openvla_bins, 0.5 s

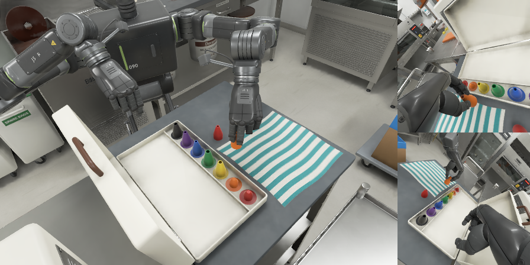R -176 -63 676, 8 69 72, 73 45 -51, 21, tips 15 22 124, 15 72 125, 6 43 74, -10 40 66, -21 39 59. L 100 6 665, 7 68 73, 14 -73 67, 11, tips 15 -34 125, 24 -59 126, 6 -61 126, -10 -43 56, -22 -42 51. Base. Camera 1508, -8 -69 -72

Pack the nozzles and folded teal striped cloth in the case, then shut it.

127 128 128 128 128 128 55 128 128 128 128 128 128 128 128 128 128 128 128 128 128 128 117 169 90 127 125 123 0 128 128 128 128 128 128 128 128 128 128 128 128 128 128 128 128 128 128
